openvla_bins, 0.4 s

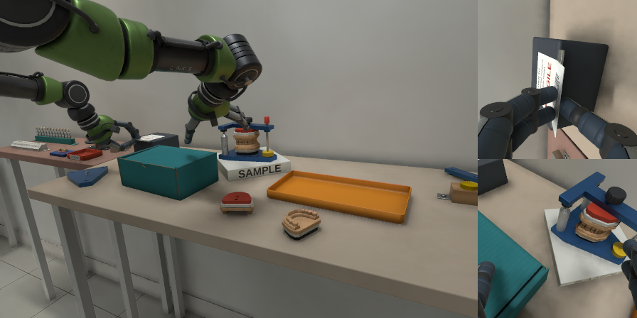R -56 -70 760, 7 39 92, 96 -28 5, 126, tips 0 -75 146, 12 74 147, -12 74 146. L -348 -67 1005, 57 18 80, -21 98 -7, 0, tips 0 8 145, 12 -8 147, -12 -8 146. Base. Camera 287, -6 -96 -29

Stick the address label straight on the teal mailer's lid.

128 128 128 128 128 128 255 128 128 128 128 128 128 128 128 128 128 95 122 116 126 136 0 128 126 128 128 129 128 128 130 128 128 128 128
